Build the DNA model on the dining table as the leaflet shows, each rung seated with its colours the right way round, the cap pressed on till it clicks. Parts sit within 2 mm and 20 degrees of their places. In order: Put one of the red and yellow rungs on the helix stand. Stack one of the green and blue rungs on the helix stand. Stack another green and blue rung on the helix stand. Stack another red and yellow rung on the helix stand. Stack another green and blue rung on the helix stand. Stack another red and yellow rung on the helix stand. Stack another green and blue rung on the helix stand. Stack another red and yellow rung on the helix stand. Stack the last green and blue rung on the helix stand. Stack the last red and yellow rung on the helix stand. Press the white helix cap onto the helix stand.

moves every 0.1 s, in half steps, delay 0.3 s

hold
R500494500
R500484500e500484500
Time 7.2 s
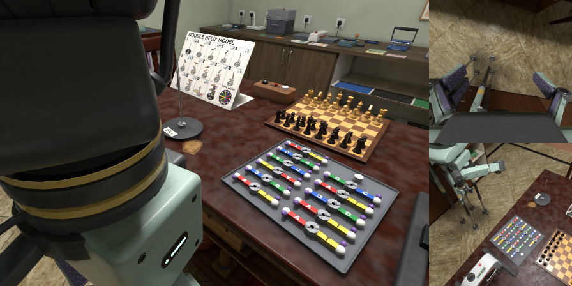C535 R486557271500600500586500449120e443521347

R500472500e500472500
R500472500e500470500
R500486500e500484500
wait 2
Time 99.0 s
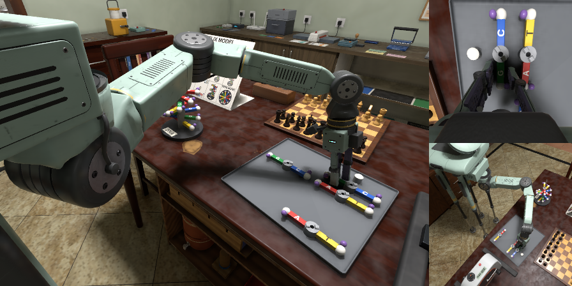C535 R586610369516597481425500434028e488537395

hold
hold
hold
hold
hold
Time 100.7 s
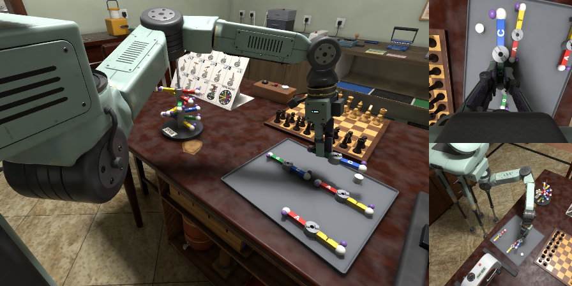C535 R570590378520597485438501422013e468524397

R395434556500466503500e393476478
R395434556500466503500e397496480
R396436558498466501500e404498475
R397436560498466501500e408486464
R396434558498466501500e418478457
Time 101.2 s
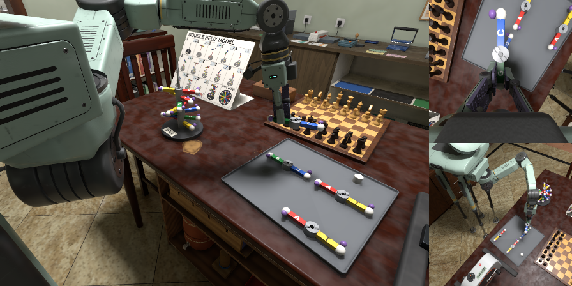C535 R544573392524597491464501407013e439514394

R394432559498466501500e421476452
R398436557500466500500e431478452
R399436558501466502500e440480453
R396440558500468503500e446506468
R396448558498470501500e453518478
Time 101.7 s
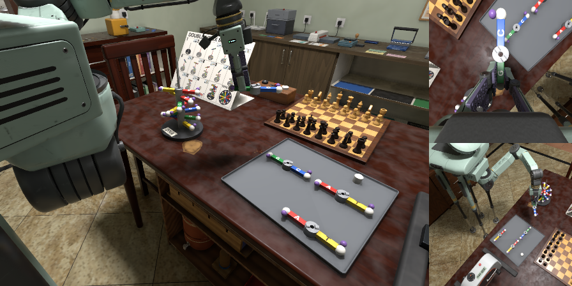C535 R517556407526597498493500400013e415511385

R394464559500472500500e455516474
R398476557501476502500e460506470
R398488557501480502500
R400496557500482500500
R407502552498484501500
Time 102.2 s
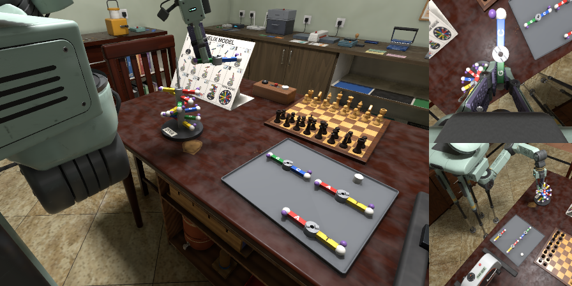C535 R491542422525597505521500402013e401511376

R421502542500486500500
R444500529501490502500
R464500519501492502500
R484500509
hold
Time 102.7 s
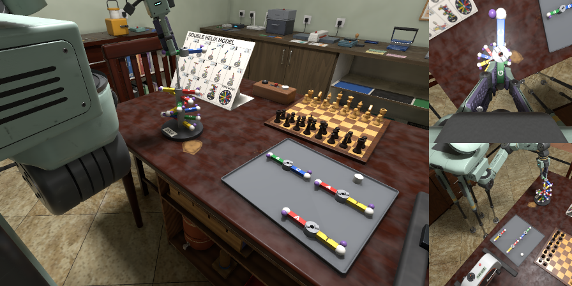C535 R467541435524597508536499407013e393514369

R500500500
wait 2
R500502500
R500504500
R500506500
R498508501
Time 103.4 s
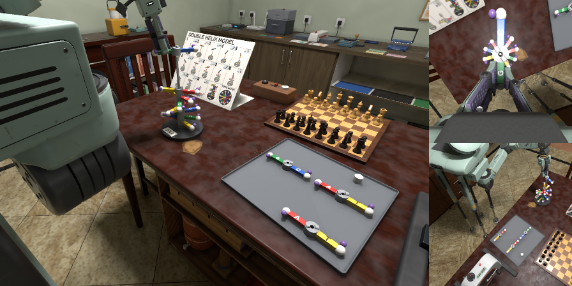C535 R462541437523597510539500408013e392514368

R498510501
R500512500
R500510500
R500510500
R500510500
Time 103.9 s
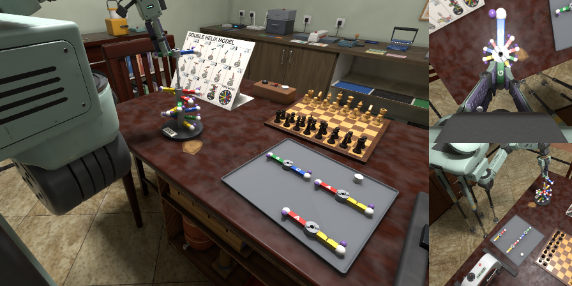C535 R462543437523597510539500408013e391515368

R500510500
R500508500
R500506500
hold
hold
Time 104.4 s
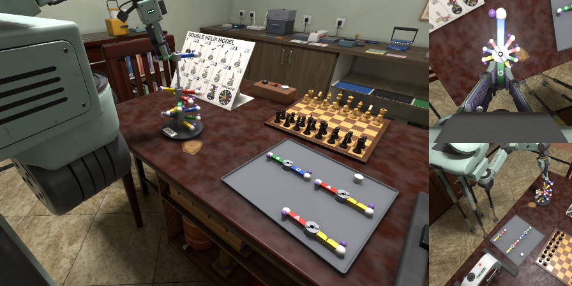C535 R462545437523597510539500408013e391516368

R500510500
R500520500
R500540500
R500556500e488530504
R500568500e485538504
R500570500
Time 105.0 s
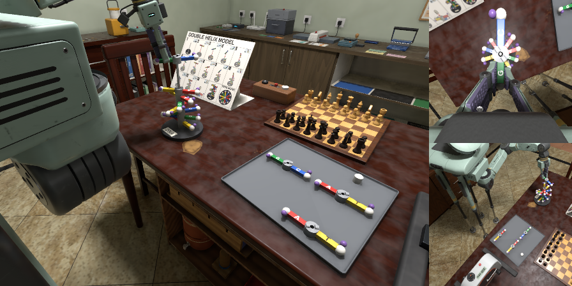C535 R462548437523597510539500408013e390517368

R500564500
R500546500
R499530498
R500516500
R498508501
